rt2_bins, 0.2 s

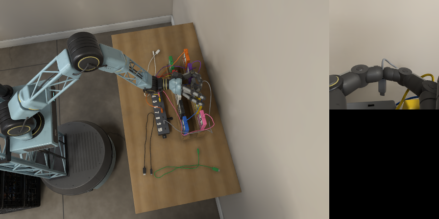R 970 48 271, 98 -20 9, -21 -97 8, 0, tips 0 -14 158, 30 107 171, 0 7 160, -30 113 166. Base. Camera 659 -485 1420, 7 34 -94, 98 -20 0

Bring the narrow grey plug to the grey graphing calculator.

0 127 127 124 128 131 128 255 128 128 128 128 128 128 128 128 128 128 131 126 128 128 128
